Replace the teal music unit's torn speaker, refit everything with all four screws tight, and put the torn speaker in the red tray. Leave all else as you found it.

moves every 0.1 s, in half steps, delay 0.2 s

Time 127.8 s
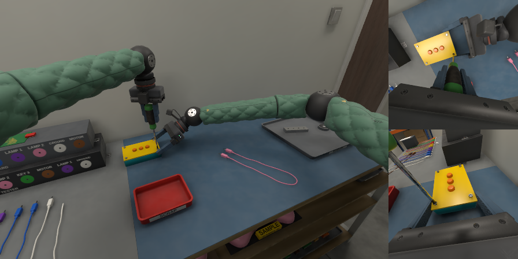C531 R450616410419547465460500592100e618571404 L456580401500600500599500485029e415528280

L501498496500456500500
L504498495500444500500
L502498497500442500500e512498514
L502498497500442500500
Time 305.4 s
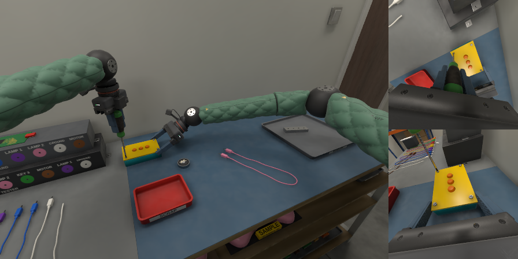C531 R450616410419547465460500592100e617567404 L428581388500600500529500596029e403534264

L494500495498616499500e500526513
L495500496500618500500e502524517
L494500498500616500500
L496500499500616500500e502526517
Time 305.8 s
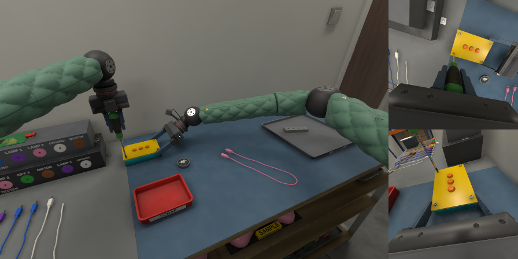C531 R450616410419547465460500592100e617567404 L427581387500600500593500535029e402538264

L494500501500616500500
L496500502500616500500e503524518
L498500503500616500500
L498500503500616500500e505522519
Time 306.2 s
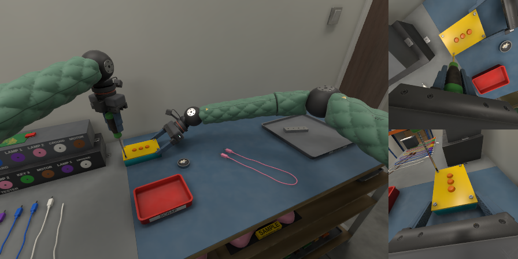C531 R450616410419547465460500592100e617567404 L426581387499600500589501455029e401541264

L499500504498616499500
L499500504500616497500e507520521
L502500504500614500500
L505500504500616500500e506520518
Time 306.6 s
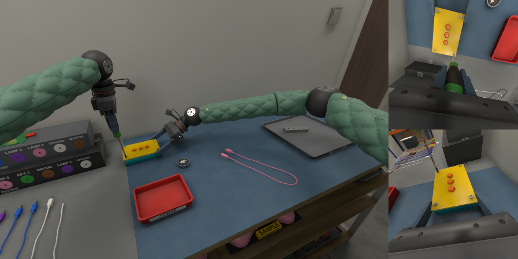C531 R450616410419547465460500592100e617567404 L425581389499600500527500404029e401544265

L505500504500616500500
L505500504498616499500e508520522
L506500502498616499500
L507500501498592499500e508514519
